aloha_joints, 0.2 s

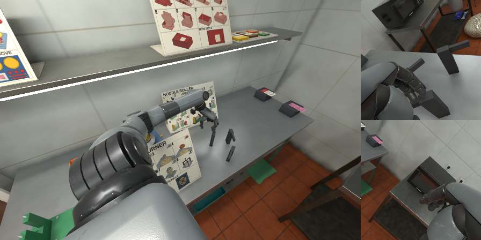R joints 45 99 -13 100 -86 83 -159, 511 -330 586, 0 0 -100, 100 0 0, 96, tips 17 -13 122, 29 106 123, 6 107 125, -18 107 121. L joints 20 56 -13 73 87 -68 -48, 572 448 163, -8 -5 -100, -74 67 3, 47, tips 16 -15 123, 26 -79 125, 6 -78 125, -13 -41 67. Torso joints 857. Base. Head 54 43. Camera 98 68 768, 43 60 -68, 81 -58 0
[0.352, 0.977, -0.223, 1.271, 1.517, -1.181, -0.838, 0.49, 0.016, -0.015, 0.123, 0.026, -0.079, 0.125, 0.006, -0.078, 0.125, -0.013, -0.041, 0.067, 0.790, 1.731, -0.228, 1.746, -1.492, 1.446, -2.777, 1.00, 0.017, -0.013, 0.122, 0.029, 0.106, 0.123, 0.006, 0.107, 0.125, -0.018, 0.107, 0.121, 0.857, 0.000, 0.000, 0.000, 0.951, 0.749]

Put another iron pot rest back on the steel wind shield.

[0.539, 0.885, -0.293, 1.062, 1.523, -1.254, -0.989, 0.49, 0.017, -0.014, 0.123, 0.026, -0.079, 0.125, 0.006, -0.079, 0.125, -0.013, -0.041, 0.066, 0.786, 1.734, -0.225, 1.747, -1.488, 1.444, -2.777, 1.00, 0.017, -0.013, 0.122, 0.029, 0.106, 0.124, 0.006, 0.107, 0.125, -0.018, 0.107, 0.121, 0.857, 0.000, 0.000, 0.000, 0.951, 0.749]
